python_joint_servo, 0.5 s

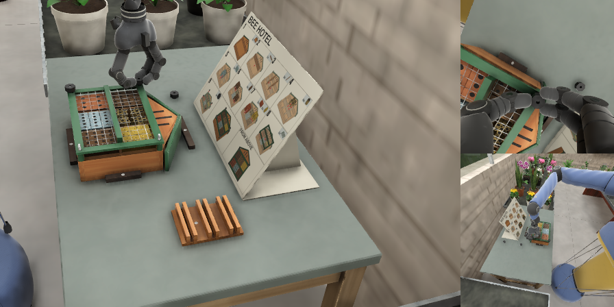R joints 77 49 -100 113 -74 -17 133, 640 -272 92, 2 0 -100, 94 33 2, 11, tips 0 -20 158, 15 13 159, -15 15 160. Torso joints 906. Base. Camera 282 -1409 754, 40 70 -60, 89 -45 7
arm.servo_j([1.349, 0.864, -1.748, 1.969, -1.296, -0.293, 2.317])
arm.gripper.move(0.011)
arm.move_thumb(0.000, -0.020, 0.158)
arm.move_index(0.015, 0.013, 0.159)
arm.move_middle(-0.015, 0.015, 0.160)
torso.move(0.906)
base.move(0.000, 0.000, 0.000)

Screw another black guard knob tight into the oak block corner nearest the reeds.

arm.servo_j([1.328, 0.862, -1.721, 1.966, -1.318, -0.302, 2.876])
arm.gripper.move(0.000)
arm.move_thumb(0.000, -0.010, 0.154)
arm.move_index(0.015, 0.007, 0.156)
arm.move_middle(-0.015, 0.006, 0.154)
